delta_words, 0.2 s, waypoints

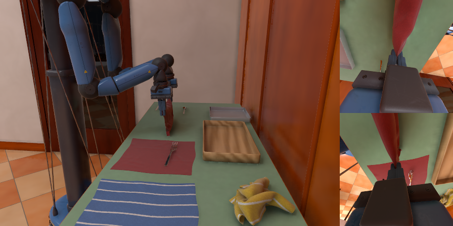R -36 342 1133, 5 100 -1, 99 -5 -13, 4. L -3 342 1390, 6 100 0, -99 6 13, 6. Base. Camera 468, 0 29 96, 100 1 0

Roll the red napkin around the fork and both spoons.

R left 1 down 8 away 3 tipleft 1 close 1 L down 8 away 2 tipleft 2 close 3 B500500500
